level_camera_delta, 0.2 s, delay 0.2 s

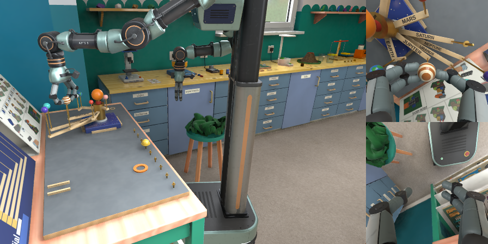R -17 431 1394, 0 100 3, -7 3 -100, 60, tips 0 -39 146, 12 38 146, -12 38 146. L -464 331 968, 3 100 3, -27 4 -96, 23, tips 0 21 128, 12 -21 131, -12 -17 129. Base. Camera 477, 0 39 92, 100 -1 0

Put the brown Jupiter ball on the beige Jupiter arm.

R500500500500500500501t500500500i500501500m500501500 L502506499500500499509t500505500i500496500m500495500 B500500500
